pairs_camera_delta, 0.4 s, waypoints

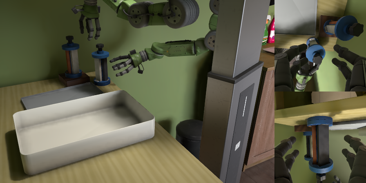R -119 -128 1459, -92 38 -7, 23 41 -88, 110, tips 18 -63 146, 18 63 147, -18 62 147, -18 -63 147. L -235 -281 1326, -14 82 56, -56 -53 63, 59, tips 19 38 146, 18 -38 147, -18 -38 146, -18 38 147. Base. Camera 580, 0 -91 -42

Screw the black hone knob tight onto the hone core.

R: position x=+12 y=-2 z=+3 rotation rx=+0.0 ry=+0.0 rz=+0.1 grip=+1 thumb thumb_x=+0 thumb_y=+0 thumb_z=+0 index index_x=+0 index_y=+0 index_z=+0 middle middle_x=+0 middle_y=+0 middle_z=+0 ring ring_x=+0 ring_y=+0 ring_z=+0 | L: position x=-9 y=-2 z=-10 rotation rx=+1.7 ry=-0.8 rz=+1.7 grip=+1 thumb thumb_x=+0 thumb_y=+0 thumb_z=+0 index index_x=+0 index_y=+0 index_z=+0 middle middle_x=+0 middle_y=+0 middle_z=+0 ring ring_x=+0 ring_y=+0 ring_z=+0 | base forward=+0 left=+0 turn_left=+0.0
